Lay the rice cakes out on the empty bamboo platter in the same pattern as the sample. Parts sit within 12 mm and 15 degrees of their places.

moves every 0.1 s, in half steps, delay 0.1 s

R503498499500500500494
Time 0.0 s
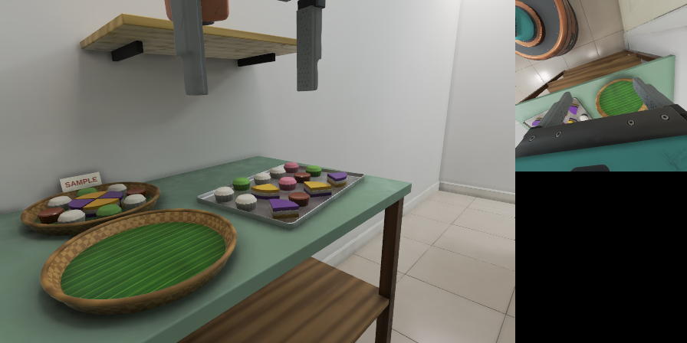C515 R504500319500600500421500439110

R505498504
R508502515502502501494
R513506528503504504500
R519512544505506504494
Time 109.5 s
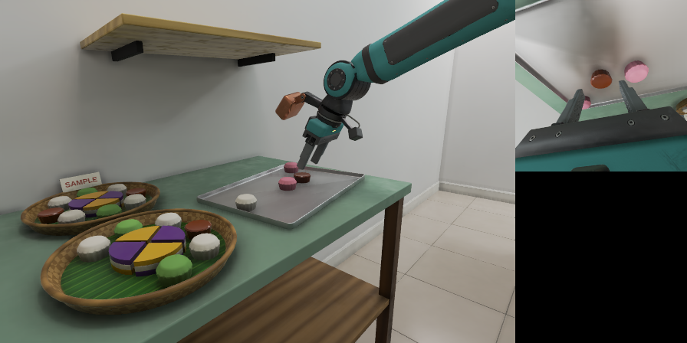C515 R535547443465590527437500422063

hold
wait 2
R499506502
R496514505
R489528508
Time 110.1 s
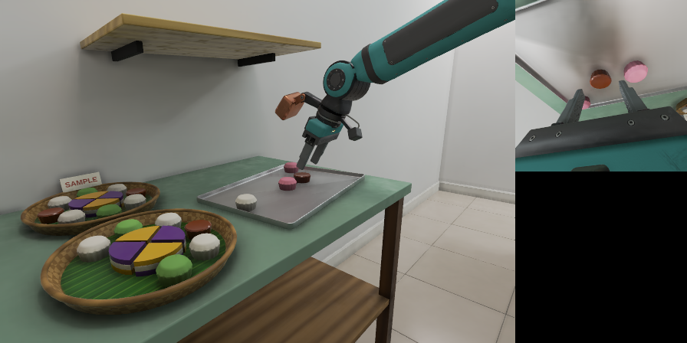C515 R534547443465590527437500422063

R486536511
R486540511
R487534509
R490524506
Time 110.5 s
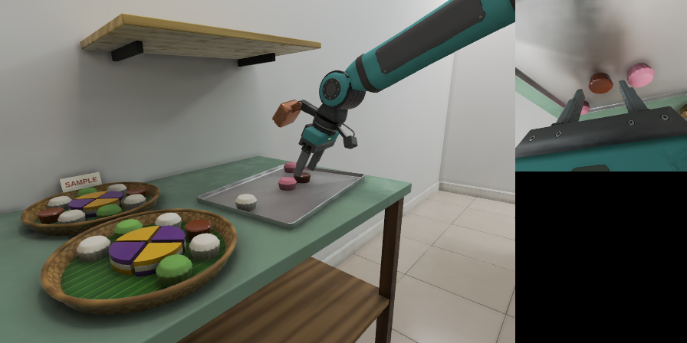C515 R532554445466590527437500422063

R494514504
hold
hold
hold
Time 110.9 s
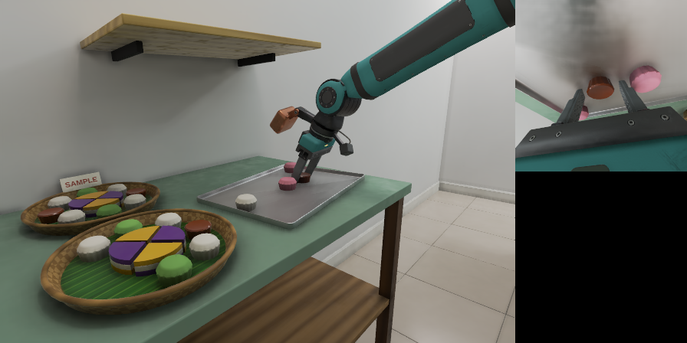C515 R531557446465590527437500422063

R503498499500500500478
hold
hold
R500498500
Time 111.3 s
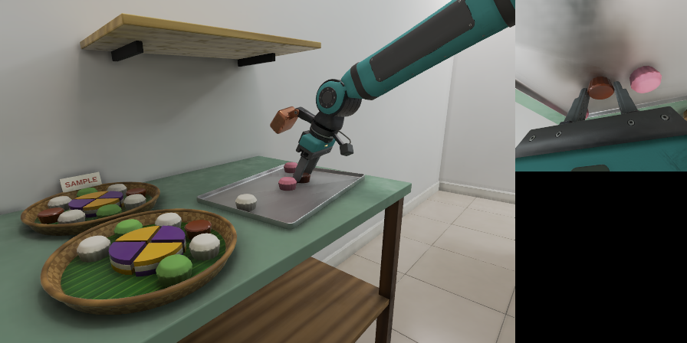C515 R531557446466590527437500422045

hold
hold
hold
R501490498502500501497
R501478498502500501496
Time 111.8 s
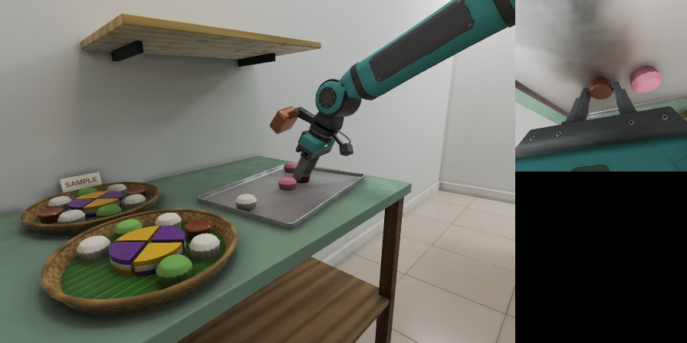C515 R531557446466590527437500422042

R500458496502500501508
R494442490500500500500
R475440468500494500497
R452446442500486500500
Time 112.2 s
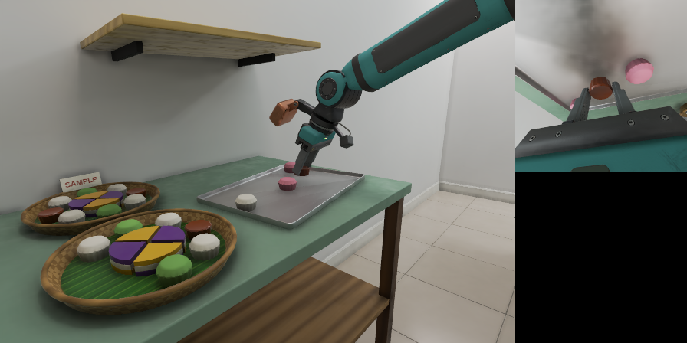C515 R530550445465590528437500422040

R432458415500478500496
R417466399500472500508
R411474389500470500500
R406480385499470502500
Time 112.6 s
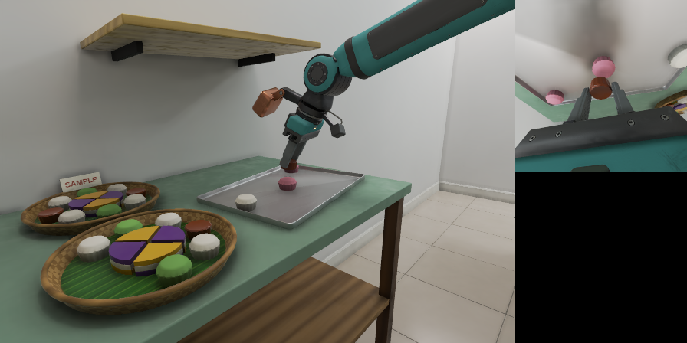C515 R516543429462590523449501414038

R407486383499470502500
R407488383497470501500
R407492383497470501500
R407494383497470501500
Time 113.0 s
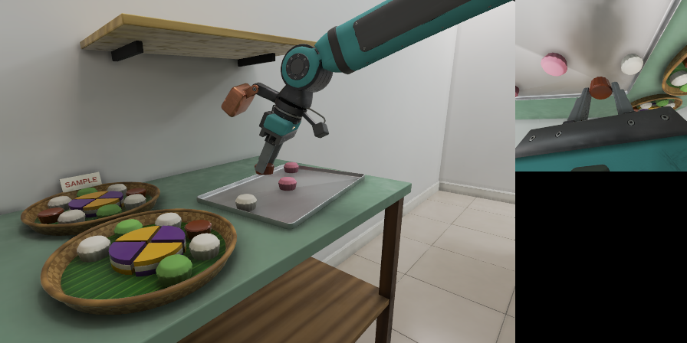C515 R503541413459590517462501407038

R407496383499470502500
R407498383499470502500
R407500383499470502500
R407500383499470502500
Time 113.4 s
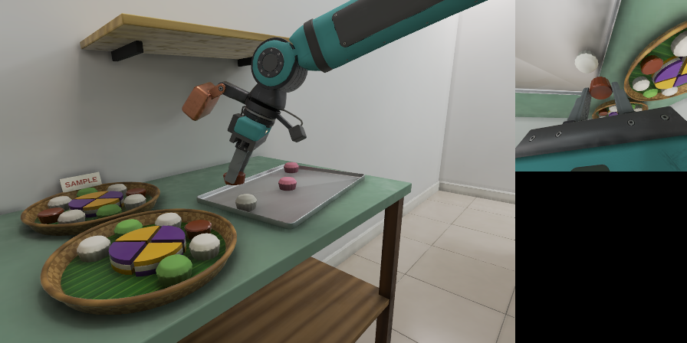C515 R487541393457590510479501402038

R407502383497470501500
R407502383497470501500
R407504383497470501500
R407506383499470502500
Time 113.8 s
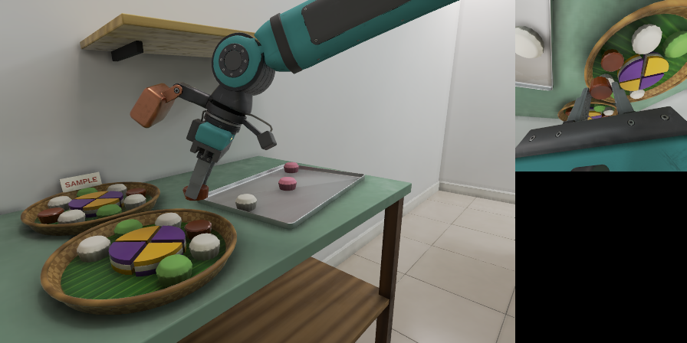C515 R471542374456590502496500400038

R409510384499470502500
R410510385499470502500
R414512391497472501500
R422514402498474499500
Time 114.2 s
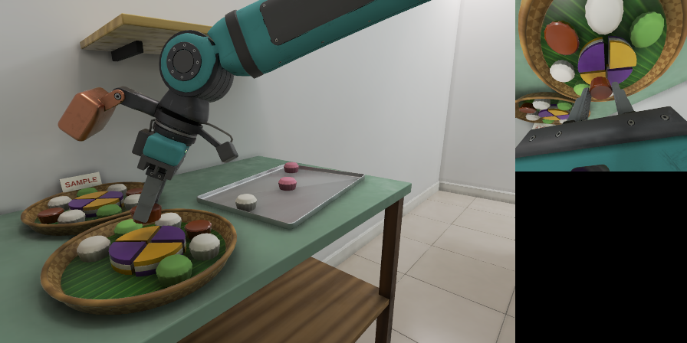C515 R454544353456590494515500401038

R433514418500478500500
R446514432499482502500
R462512449499486502500
R476506467499490502500
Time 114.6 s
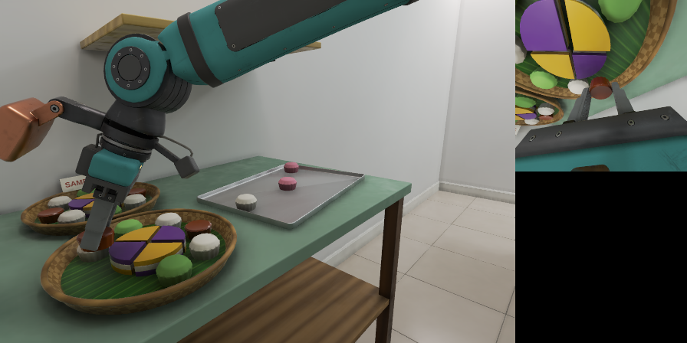C515 R443546341457590489526500403038

R489504481
R495500491
hold
hold
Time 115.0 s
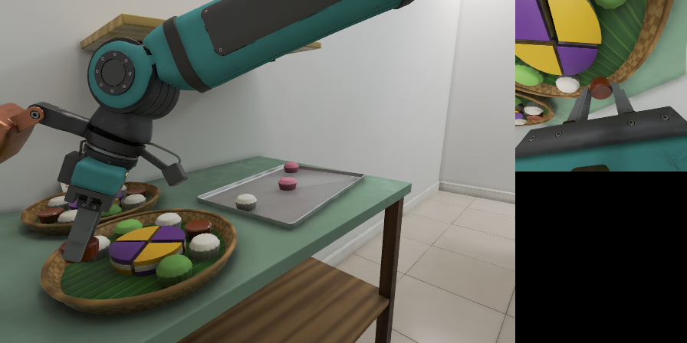C515 R442547338457590488528500404038

hold
hold
hold
R504496500
R504496502
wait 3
R504504500
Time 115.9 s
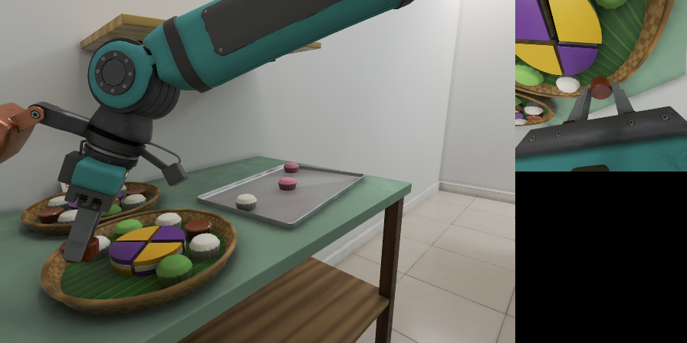C515 R442547338457590488528500404038

R504514500
R503526499
R503534499
R503534499
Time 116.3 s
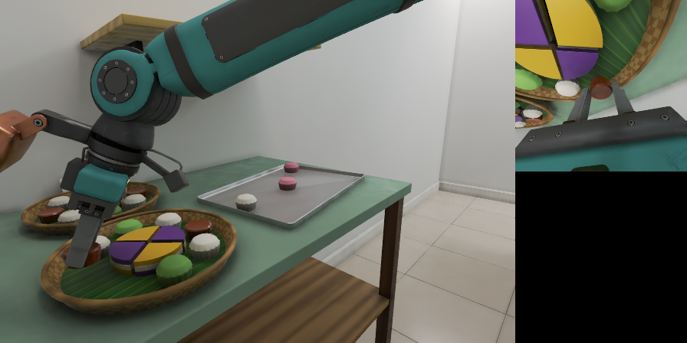C515 R442551338457590488528500404038

R503530499
R503520499
R503514499
hold
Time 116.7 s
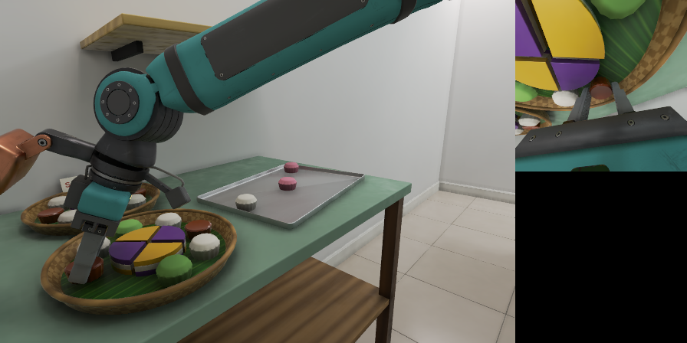C515 R442556338457590488528500404038

R503502499500500500515
hold
hold
R502496501
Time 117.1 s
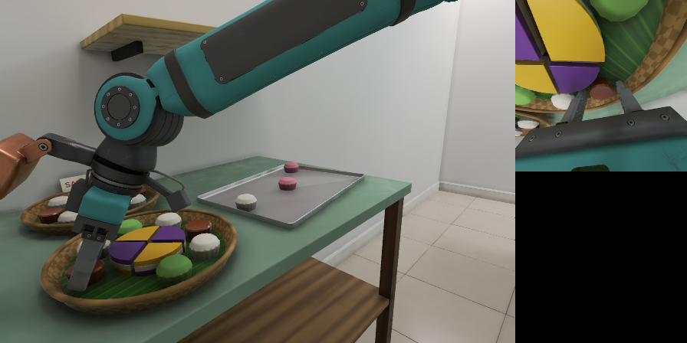C515 R442557338458590488528500404053

R502494501
R506488501
R512478503
R520462505
R528448511
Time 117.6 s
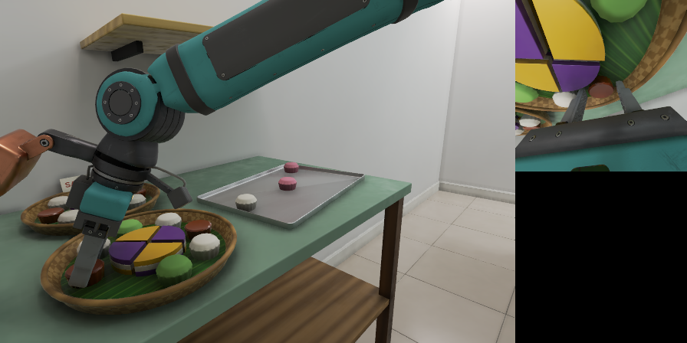C515 R443555339458590488528500404053

R543444527500498500500
R559448548500494500509
R575458571500492500500
R584468588500490500500
